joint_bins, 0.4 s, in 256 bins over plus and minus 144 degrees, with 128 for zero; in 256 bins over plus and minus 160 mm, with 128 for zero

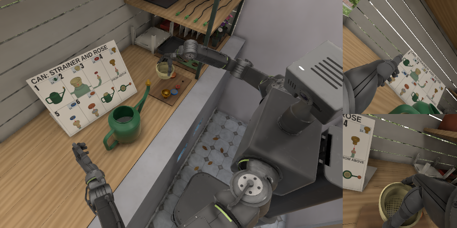R joints 51 47 -40 98 43 -74 70, 622 -259 138, 17 36 -92, 88 -47 -2, 81, tips 13 -15 101, 18 93 103, 3 91 103, -11 89 102, -24 90 84. L joints 67 69 -96 90 69 27 101, 604 282 154, 39 -92 0, -92 -39 0, 0, tips 54 -81 66, 20 -68 88, 4 -71 93, -11 -66 89, -26 -58 76. Torso joints 786. Base. Camera 220 442 834, 24 -54 -81, -85 -51 9

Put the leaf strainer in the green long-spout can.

146 130 116 128 138 125 131 252 128 128 128 128 128 128 128 128 128 128 128 128 128 127 128 128 128 128 128 128 128 128 0 128 128 128 128 128 128 128 128 128 128 128 128 128 128 128 129 128 128 128
